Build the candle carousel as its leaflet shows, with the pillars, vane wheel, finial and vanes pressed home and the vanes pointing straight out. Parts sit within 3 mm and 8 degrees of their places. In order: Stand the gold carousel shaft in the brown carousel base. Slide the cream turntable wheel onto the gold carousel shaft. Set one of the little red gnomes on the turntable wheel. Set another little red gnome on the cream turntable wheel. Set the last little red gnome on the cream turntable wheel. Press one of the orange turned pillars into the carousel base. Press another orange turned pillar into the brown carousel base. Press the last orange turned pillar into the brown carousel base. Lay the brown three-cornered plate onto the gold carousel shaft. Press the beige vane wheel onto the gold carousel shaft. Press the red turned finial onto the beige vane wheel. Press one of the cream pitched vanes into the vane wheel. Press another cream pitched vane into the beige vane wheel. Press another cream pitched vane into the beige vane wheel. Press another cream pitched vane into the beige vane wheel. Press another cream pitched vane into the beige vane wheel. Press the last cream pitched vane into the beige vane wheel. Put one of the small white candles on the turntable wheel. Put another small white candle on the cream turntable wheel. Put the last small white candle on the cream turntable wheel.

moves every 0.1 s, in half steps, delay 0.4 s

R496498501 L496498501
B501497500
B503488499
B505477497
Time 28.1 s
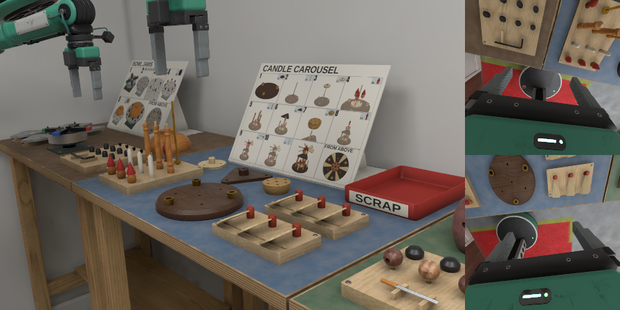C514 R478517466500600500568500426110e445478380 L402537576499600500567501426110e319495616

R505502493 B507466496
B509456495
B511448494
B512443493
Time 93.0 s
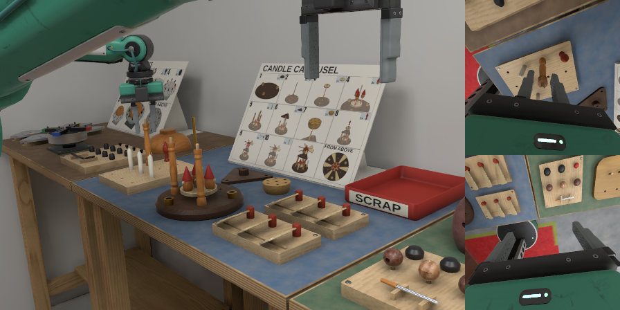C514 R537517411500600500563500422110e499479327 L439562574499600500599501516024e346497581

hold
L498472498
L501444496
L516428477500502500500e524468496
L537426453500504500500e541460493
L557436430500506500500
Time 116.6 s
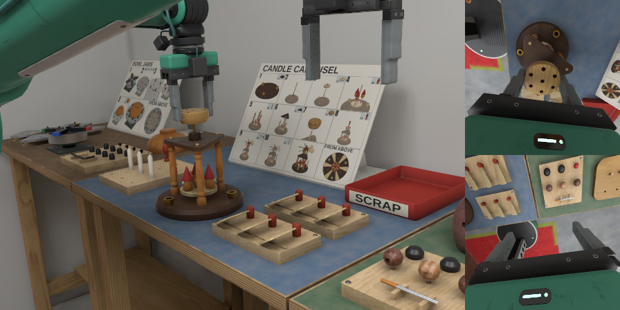C514 R537517411499600500563500422110e499478327 L478542503499600501583501555063e403480558

L496498501500500500513
hold
hold
hold
hold
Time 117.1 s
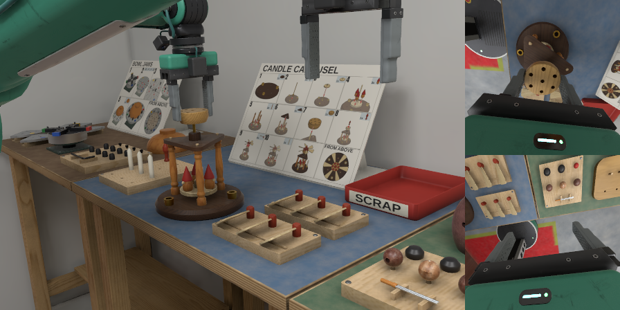C514 R537517410500600500563500422110e499478327 L478542503499600501583500555063e403480558

hold
L496472499
L494446503
L489438518
L480448540500498500500
L470470574500496500500e450490528
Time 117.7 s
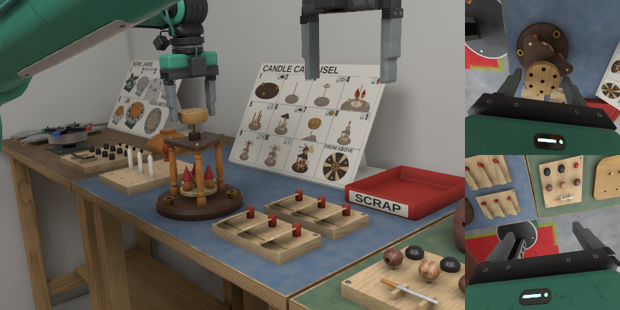C514 R537517410500600500563500422110e499478327 L478542503499600501583500555076e402480558

L460492602500496500500e434504541
L454512613500496500500e428518544
L452526613500496500500e428526542
L453534611500496500500e429532538
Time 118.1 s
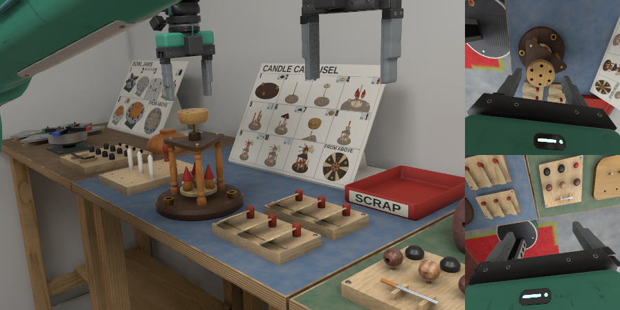C514 R537517410500600500563500422110e499478327 L476531507499600501583500556076e398475559

L455538611500496500500e436532531
L455546609500496502500e439532526
L455550607500496500500
L456556604500496500500
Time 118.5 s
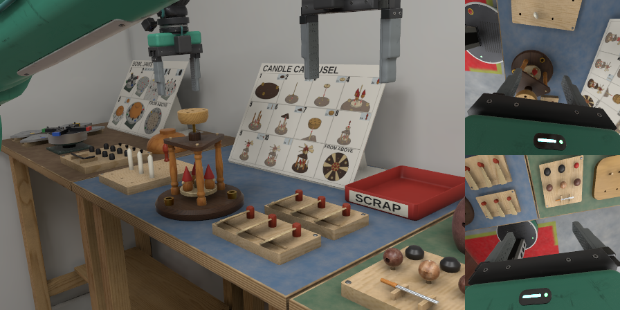C514 R537517411500600500563500422110e499478327 L468532531499600500581500558076e382478569

L458562602502496500500
L463564593502496500500
L467566580
L474564561500498500500
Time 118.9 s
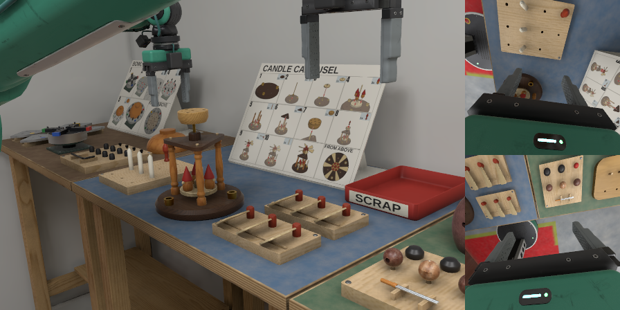C514 R537517410500600500563500422110e499478327 L459542556499600500580501560076e368485576

L480558542e492522503
L490546524
L495534509
L498518500
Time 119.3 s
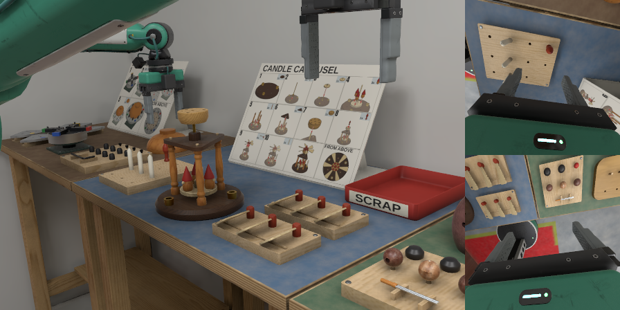C514 R537517411500600500563500422110e499478327 L452557577499600500578501562076e359494579

hold
hold
hold
L498514500502498500460
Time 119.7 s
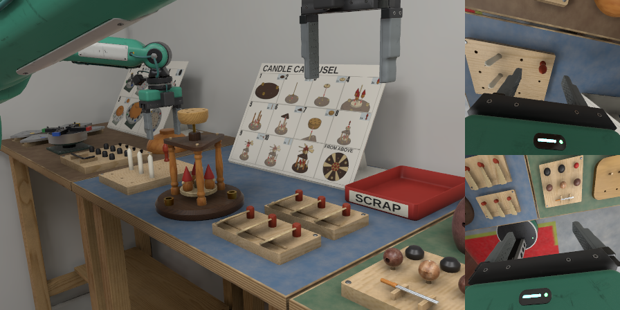C514 R537517411500600500563500422110e499478327 L450568583499600499578501563076e358498580

L498530500502498500460
L500538498500500500461
L500536498
L498532498
